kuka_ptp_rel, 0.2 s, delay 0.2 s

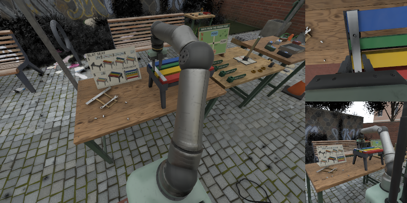R joints 34 35 33 68 -19 82 -5, 613 -156 276, 0 0 -100, 2 -100 0, 36. Torso joints 390. Camera 6 120 679, 62 -25 -75, -37 -93 0

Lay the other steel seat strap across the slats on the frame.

PTP_REL {A1 -3.41, A2 -0.22, A3 1.30, A4 2.40, A5 -1.27, A6 -5.23, A7 8.20}
GRIP(57.5)
